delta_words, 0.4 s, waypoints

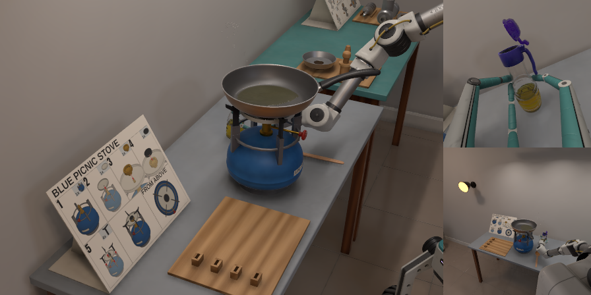R 62 994 1786, -93 17 33, 32 83 45, 37, tips 0 -19 199, 28 29 202, -13 -9 195. Base. Camera 1089, 1 53 85, 100 -1 0

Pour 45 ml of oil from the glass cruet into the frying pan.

R left 4 down 2 near 11 tipnear 8 cw 1 tipleft 3 open 4t500497500i502502500m497502500 B500500500
